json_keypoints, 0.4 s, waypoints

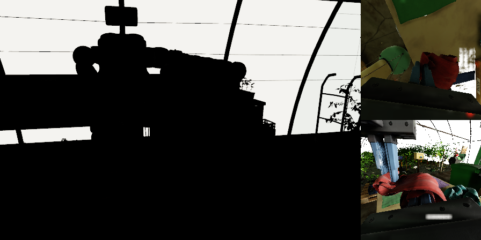R 634 183 990, 53 85 0, 82 -51 26, 4. L 578 223 1016, 0 0 -100, 84 -54 0, 7. Base. Camera 1862 -8 1282, -95 22 -23, 22 98 1
{"right": {"points": [570.7, 81.4, 989.8, 624.5, 189.3, 986.9, 644.0, 177.1, 993.2]}, "left": {"points": [577.9, 223.2, 1135.8, 589.8, 215.9, 1015.9, 566.7, 230.7, 1015.8]}, "base": [0.0, 0.0, 0.000]}

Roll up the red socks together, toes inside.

{"right": {"points": [571.1, 80.7, 989.8, 626.4, 187.7, 987.5, 643.1, 177.3, 992.8]}, "left": {"points": [570.6, 228.5, 1127.5, 591.0, 215.9, 1009.1, 567.5, 230.8, 1006.8]}}
